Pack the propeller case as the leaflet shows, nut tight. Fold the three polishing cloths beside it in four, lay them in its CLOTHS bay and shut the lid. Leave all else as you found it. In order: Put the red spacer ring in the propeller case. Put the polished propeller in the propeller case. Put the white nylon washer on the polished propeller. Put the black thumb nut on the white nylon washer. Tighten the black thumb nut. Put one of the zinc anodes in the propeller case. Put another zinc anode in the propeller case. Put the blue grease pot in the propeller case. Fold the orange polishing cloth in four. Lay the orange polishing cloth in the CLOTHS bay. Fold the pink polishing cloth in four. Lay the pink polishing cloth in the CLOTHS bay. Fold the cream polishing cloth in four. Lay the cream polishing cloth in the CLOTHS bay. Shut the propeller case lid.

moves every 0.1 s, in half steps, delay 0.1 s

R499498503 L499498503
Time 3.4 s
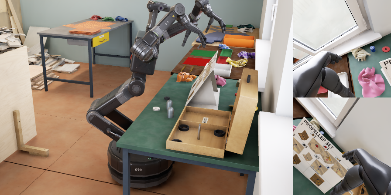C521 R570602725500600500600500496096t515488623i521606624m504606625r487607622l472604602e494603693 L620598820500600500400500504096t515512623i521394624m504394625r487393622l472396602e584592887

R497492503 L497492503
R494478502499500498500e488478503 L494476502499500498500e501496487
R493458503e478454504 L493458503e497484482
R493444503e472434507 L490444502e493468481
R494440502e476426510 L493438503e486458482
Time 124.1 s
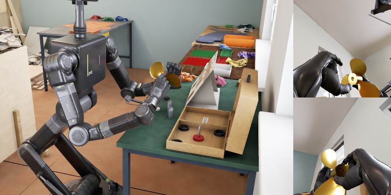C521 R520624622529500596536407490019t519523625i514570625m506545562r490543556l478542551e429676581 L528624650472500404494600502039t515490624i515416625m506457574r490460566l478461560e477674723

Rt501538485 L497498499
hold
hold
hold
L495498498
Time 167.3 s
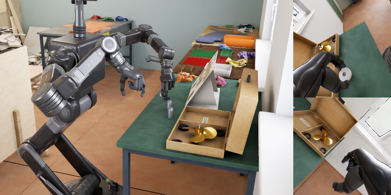C521 R488621567500600500599500489041t515508624i515585626m506543574r490540566l479539560e414612522 L527658670500600500495500600035t515480625i524430625m506431625r490458556l478458551e498594766

L542470415499484498500
L541472413499484498500
L543476412499484498500
L542482415500486500500e542474415
L543488414499488498500
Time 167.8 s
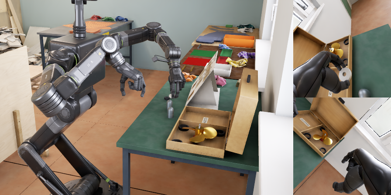C521 R488621567500600500599500489041t515508624i515585626m506543574r490540566l479539560e414612522 L538652648500600500481500598035t515480625i524430625m506431625r490458556l478458551e512588747

L543492412499488498500
L543496414499490498500
L543496414499490498500
L545498413499490498500
L545498411499490498500e514502404
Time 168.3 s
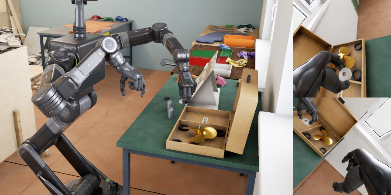C521 R488621567500600500599500489041t515508624i515585626m506543574r490540566l479539560e415612522 L549651626500600500472500596035t515480625i524430625m506431625r490458556l478458551e520585724

L543498414497490499500
L544498416497490499500
L543502418499490498500
L538508427499490498500
L530518441499492498500
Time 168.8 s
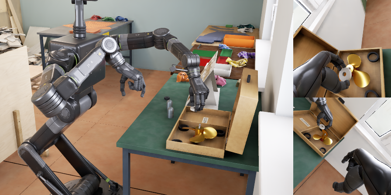C521 R488621567500600500599500489041t515508624i515585626m506543574r490540566l479539560e414612522 L560651604500600500464500593035t515480625i524430625m506431625r490458556l478458551e522589700

L523528461
L515528477499496498500
L508522488
L503512497
L501504502
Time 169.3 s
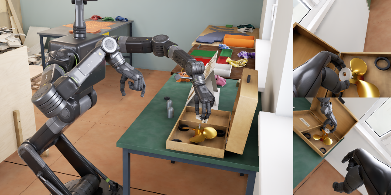C521 R488621567500600500599500489041t515508624i515585626m506543574r490540566l479539560e415612522 L565657595500600500460500592035t515480625i524430625m506431625r490458556l478458551e520596686

hold
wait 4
L498496505
hold
hold
hold
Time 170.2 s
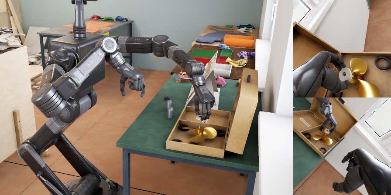C521 R488621567500600500599500489041t515508624i515585626m506543574r490540566l479539560e414612522 L565658595500600500460501592035t515480625i524430625m506431625r490458556l478458551e520596686

hold
L499500503
L499504503
L497506503
L497506503
L499508503e499500496
L499508503
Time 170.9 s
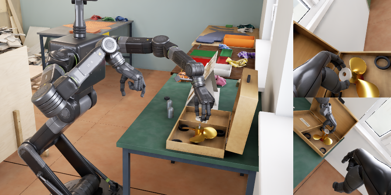C521 R488621567500600500599500489041t515508624i515585626m506543574r490540566l479539560e414612522 L565659596500600500460500592035t515480625i524430625m506431625r490458556l478458551e521597687

L498508501
L499508503
L499508503
L499508503
L499508503
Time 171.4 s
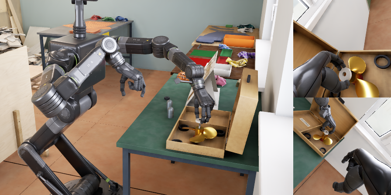C521 R488621567500600500599500489041t515508624i515585626m506543574r490540566l479539560e415612522 L565662596500600500460501592035t515480625i524430625m506431625r490458556l478458551e520598686

L499510503
L499508503
L499508503
L499506503
L499508503
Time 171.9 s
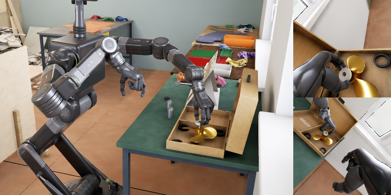C521 R488621567500600500599500489041t515508624i515585626m506543574r490540566l479539560e415612522 L565664595500600500460500592035t515480625i524430625m506431625r490458556l478458551e520599686

L499508503
L499508503
L499508503
L499508503
L499508503
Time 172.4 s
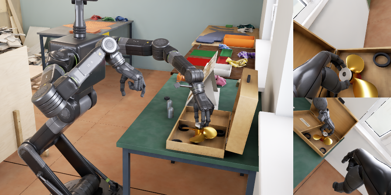C521 R488621567500600500599500489041t515508624i515585626m506543574r490540566l479539560e415612522 L565667595500600500460501592035t515480625i524430625m506431625r490458556l478458551e520601685

L499508503
L497508503
L497508503
L499508503
L499506503
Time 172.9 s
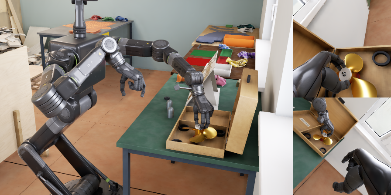C521 R488621567500600500599500489041t515508624i515585626m506543574r490540566l479539560e415612522 L565670596500600500460500592035t515480625i524430625m506431625r490458556l478458551e520603685

L499498503
hold
hold
hold
hold
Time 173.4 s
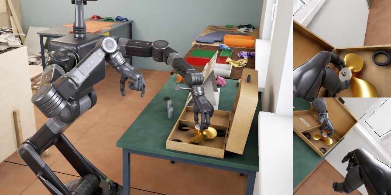C521 R488621567500600500599500489041t515508624i515585626m506543574r490540566l479539560e415612522 L565670595500600500460500592035t515480625i524430625m506431625r490458556l478458551e520603685

hold
Lt501490498i499505499m500505498r500499500
Lt501496500i500502500m500502500
Lt500501500i500499500m500499500r500501500
Lt500501500i500499500r500501500
Lt500502500i500498500m500498500
Lt500502500i500498500m500497500
Lt500505500i500494500m500493500r500500501l500500501
Lt500508500i500490500m500489500r500501502l500501503
Lt500505500r500501506l501503504
Lr500501505l500501504
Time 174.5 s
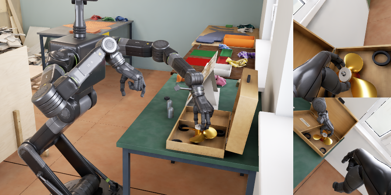C521 R488621567500600500599500489041t515508624i515585626m506543574r490540566l479539560e415612522 L565670596500600500460500592048t515486625i524423626m506423625r490459557l478459552e520603685

Ll500501502
Lr500500502l500500502
Lr500500502
Lr500500502l501500502
Lr500500502
Lr500500502l500500502
Lr500500502l500500502
hold
L499488503
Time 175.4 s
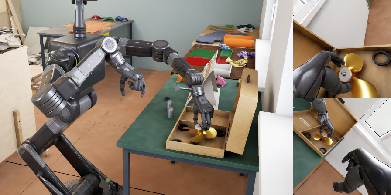C521 R488621567500600500599500489041t515508624i515585626m506543574r490540566l479539560e415612522 L565670596500600500460501592056t515489625i524418626m506418625r490460565l478461558e520603685

L497468503
L497446508
L494430517
L487430533
L480440553e507446562
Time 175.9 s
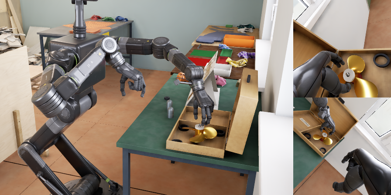C521 R488621567500600500599500489041t515508624i515585626m506543574r490540566l479539560e415612522 L565661597500600500460501592056t515489625i524418626m506417625r490460566l478461559e521598688

L472456571501498502500
L468466583
L464474589501498502500
L463476592
L461478593500498500500e485470594
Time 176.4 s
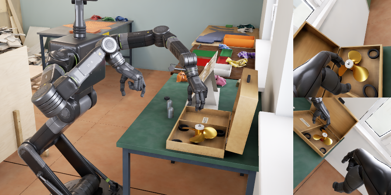C521 R488621567500600500599500489041t515508624i515585626m506543574r490540566l479539560e415612522 L558651614500600500459500591056t515489625i524418626m506417625r490460566l478461559e522586708

L464480594501496502500e480474592
L467484595e475478589
L472488597501496502500e471488591
L474492598
L476496598502496499500
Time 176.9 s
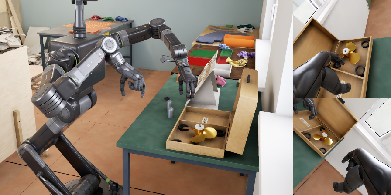C521 R488621567500600500599500489041t515508624i515585626m506543574r490540566l479539560e414612522 L550647634500600499457501590056t515489625i524418626m506417625r490460566l478461559e517580732

L475502600503494501500
L477502599501494502500
L479502599501494502500
L481502598500494500500e444522580
L479502599500494500500e437524579
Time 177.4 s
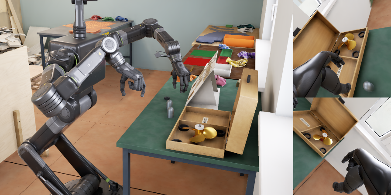C521 R488621567500600500599500489041t515508624i515585626m506543574r490540566l479539560e414612522 L544647661500600500452500588056t515489625i524418626m506417625r490460566l478461559e506584755

L477502599501494502500e432530574
L478502597501494502500
L480504596502494499500
L480504596502496499500
L483508597501496502500
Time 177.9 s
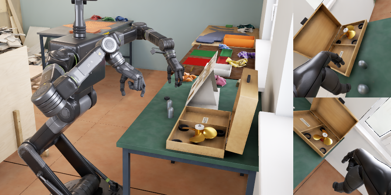C521 R488621567500600500599500489041t515508624i515585626m506543574r490540566l479539560e414612522 L539648686500600499448501585056t515489625i524418626m506417625r490460566l478461559e488592774

L485514594501496502500
L491524592
L492534589
L497540589e436542519
L499542584
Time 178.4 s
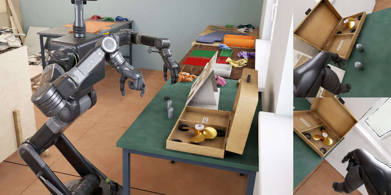C521 R488621568501600500599499489041t515508624i515585626m506543574r490540566l479539560e414612522 L536653709500600500446500584056t515489625i524418626m506417625r490460566l478461559e469604784

L502540575
L500536565
L500526549
L500516532
hold
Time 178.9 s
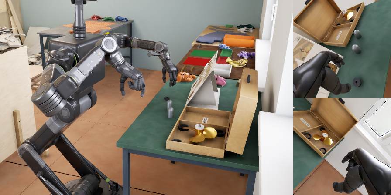C521 R488621568501600500599499489041t515508624i515585626m506543574r490540566l479539560e414612522 L536662728500600500446500584056t515489625i524418626m506417625r490460566l478461559e458611787

L501502502
hold
hold
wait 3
L502498495
hold
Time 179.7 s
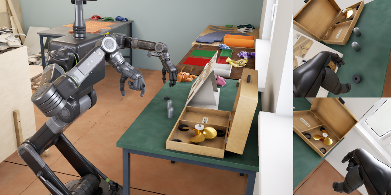C521 R488621568501600500599499489041t515508624i515585626m506543574r490540566l479539560e414612522 L536663730500600500446500584056t515489625i524418626m506417625r490460566l478461559e457611787

hold
L499500498500498500500
hold
hold
Lt500501500i499498500m500502499
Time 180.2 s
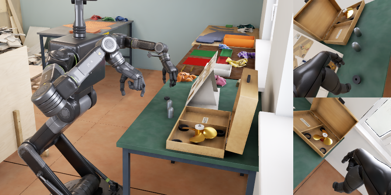C521 R488621568501600500599499489041t515508624i515585626m506543574r490540566l479539560e414612522 L536663729500600500445500584056t515489625i524418626m506417625r490460566l478461559e457611787

Lt500507501i497491501m499515493
Lt500515500i494483500m499530478
Lt500520498i494481498m500535462
Lt500517498i494486497m501524461
hold
hold
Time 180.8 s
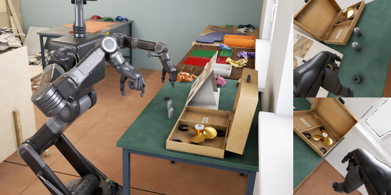C521 R488621568501600500599499489041t515508624i515585626m506543574r490540566l479539560e414612522 L536663729500600500445500584067t515508624i517397625m505455589r490460566l478461559e457611787

Lm500500494
hold
hold
hold
hold
hold
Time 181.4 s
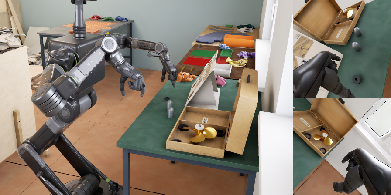C521 R488621568501600500599499489041t515508624i515585626m506543574r490540566l479539560e414612522 L536663729500600500445500584072t515512623i515394624m506457575r490460566l478461559e457611787

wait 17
L500506500t500494502i500507502
L500514500t500488502i500513502
L500524500t500484501i500517501
L500528500i500513500
L500532500t500492499i500511500
L500534500t500495500i500506500
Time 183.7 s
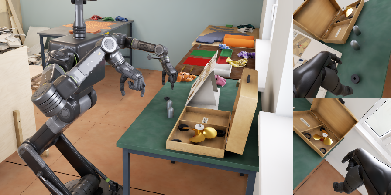C521 R488621568501600500599499489041t515508624i515585626m506543574r490540566l479539560e414612522 L536667729500600500445500584050t515499625i515410625m506457575r490460566l478461559e457610787

L500534500t500493500i500505500e509484501
L498534501t500496500i500501500m500500499e511480500
L498534501t500493500i500505500m500500498r500500499l501500499e513480499
L501532502t500498500i500501500m500500499r500500501l501500501
L501528502t500497500i500504500r500499500l500501500
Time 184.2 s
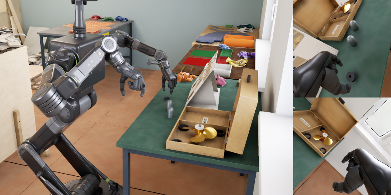C521 R488621568501600500599499489041t515508624i515585626m506543574r490540566l479539560e415612522 L535677730500600500445500584037t515489624i515418625m506456574r490460566l479461559e460607787

L500526500t500501500i500498500m500500501r500500501l500500501
L500522500
L500516500t500501500i500498500
hold
L499502498
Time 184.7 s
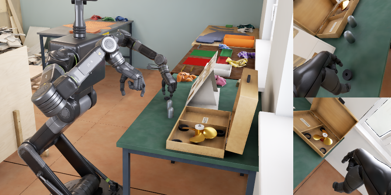C521 R488621568501600500599499489041t515508624i515585626m506543574r490540566l479539560e415612522 L536683730500600500445500584035t515488624i515419625m506457574r490460566l479461560e462606786

hold
hold
L499500498500502500500
L499502498500504500500
L499506498500508500500
L500506500500510500500
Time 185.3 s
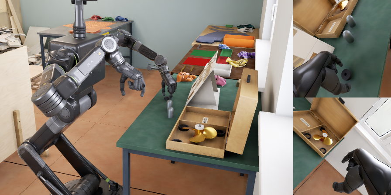C521 R488621568501600500599499489041t515508624i515585626m506543574r490540566l479539560e415612522 L535684730500600500447500585035t515488624i515419625m506457574r490460566l479461560e463606786

L500508500500510500500e514492499
L499508498500508500500e514490497
L499508498500508500500
L501506497500508500500
L499506498500506500500
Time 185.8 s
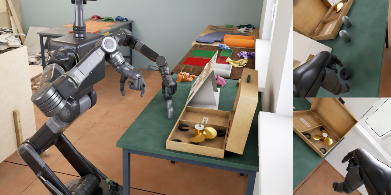C521 R488621568501600500599499489041t515508624i515585626m506543574r490540566l479539560e414612522 L535686730500600500453500589035t515488624i515419625m506457574r490460566l479461560e465604785

L499504498500504500500
hold
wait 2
Lt500495500i500505500
hold
Lt500495500i500505500
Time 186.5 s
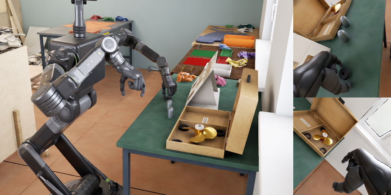C521 R488621568501600500599499489041t515508624i515585626m506543574r490540566l479539560e414612522 L535687730500600500456500590032t515486624i515421625m506457574r490460566l479461560e467604785

Lt500496500i500505500
Lt500496500i500505500
Lt500496500i500505500
Lt500496500i500505500
Lt500496500i500505500
Lt500496500i500505500
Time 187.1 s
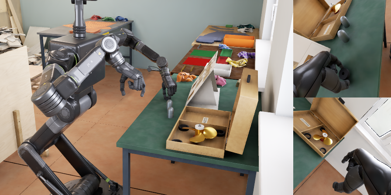C521 R488621568501600500599499489041t515508624i515585626m506543574r490540566l479539560e414612522 L535687730500600500456500590021t515479624i515429626m506457574r490460566l479461560e467604785

Lt500495500i500505500
Lt500497499i500503499r500500499
Lt500493498i500507498m500500498r500500498l500500498
Lt501489498i501511497m500500497r500500497
Lt501489498r500500497l501500497
Lt501488498i502512497m500500497r500500497
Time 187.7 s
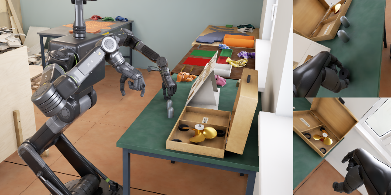C521 R488621568501600500599499489041t515508624i515585626m506543574r490540566l479539560e414612522 L535687730500600500456500590017t515477624i515432625m506456573r490460565l479461558e467604785

Lm500500497r500500497l501499498
Lm500500497r500500497l500500498
Lm500500497r500500497l500500498
hold
L500494500m500500497r500499497l500499498
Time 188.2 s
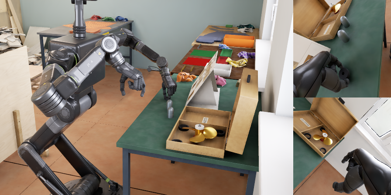C521 R488621568501600500599499489041t515508624i515585626m506543574r490540566l479539560e414612522 L535687730500600500456500590016t515476624i515432625m506456568r490460560l479460555e467604785

L500476500
L499454498m500500497l500499498
L501430497
L500414496m500499498r499499498l500499498
L502410488
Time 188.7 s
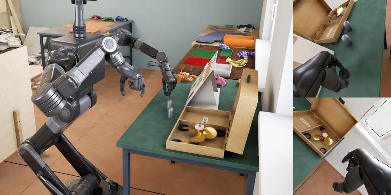C521 R488621568501600500599499489041t515508624i515585626m506543574r490540566l479539560e414612522 L535677730500600500456500590016t515476624i515432625m506456564r490459558l479459552e463604786

L501416476
L503430458m500499499r500498499
L506442439502498499500
L508452424
L509460413500498500500
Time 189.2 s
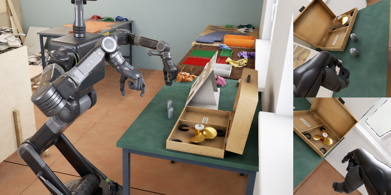C521 R488621568501600500599499489041t515508624i515585626m506543574r490540566l479539560e414612522 L536659721501600500455500589017t515476624i515432625m506455563r490457556l478458551e463604786

L507464409
L506466407500498500500
L508468406500498500500
L513472407
L517478407498498501500
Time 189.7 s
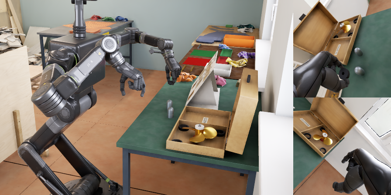C521 R488621568501600500599499489041t515508624i515585626m506543574r490540566l479539560e414612522 L538651698500600501454499589017t515476624i515432625m506455562r490457556l478458551e477600780

L519486406e575476451
L521492406e577474444
L523494405e574474436
L525498406
L525498406
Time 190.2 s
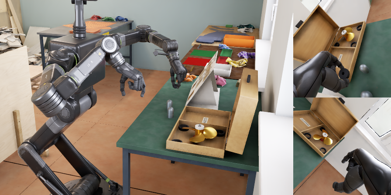C521 R488621567500600500599500489041t515508624i515585626m506543574r490540566l479539560e414612522 L543648674499600500453499588017t515476624i515432625m506455562r490457556l478458551e496594767

L523500407
L523498407
L523498407e551482417
L525498406e547488413
L525496406e541490413
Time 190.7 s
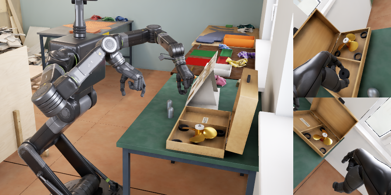C521 R488621567500600500599500489041t515508624i515585626m506543574r490540566l479539560e414612522 L550649651499600500453499588017t515476624i515432625m506455562r490457556l478458551e512591748

L523498407
L524498409
L524498409
L524498409
L524496409
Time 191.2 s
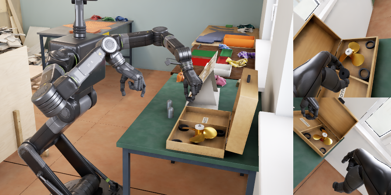C521 R488621567500600500599500489041t515508624i515585626m506543574r490540566l479539560e414612522 L556649627499600500453499588017t515476624i515432625m506455562r490457556l478458551e521590725

L524498409e510502399
L523500411
L523502416
L521510423
L517522440
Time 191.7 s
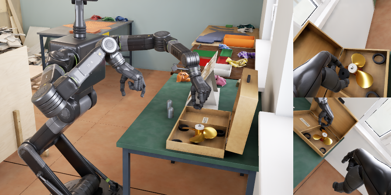C521 R488621567501600500599499489041t515508624i515585626m506543574r490540566l479539560e415612522 L563649604499600500453499588017t515476624i515432625m506455562r490457556l478458551e523593700

L511534461
L507534480
L505528490
L500516496499500498500
hold
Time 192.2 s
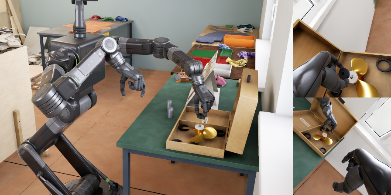C521 R488621567500600500599500489041t515508624i515585626m506543574r490540566l479539560e415612522 L565657595499600500453500588017t515476624i515432625m506455562r490457556l478458551e521599688

hold
hold
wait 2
L500498504
L498496507t499489497
L497496508
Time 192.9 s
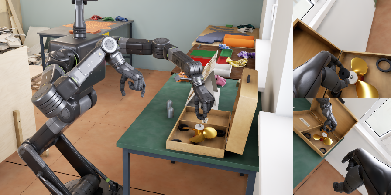C521 R488621567500600500599500489041t515508624i515585626m506543574r490540566l479539560e415612522 L565658595500600500453500588017t515476624i515432625m506455562r490457556l478458551e521600687

hold
hold
hold
L499502503
L501508502t501489498
L500512500
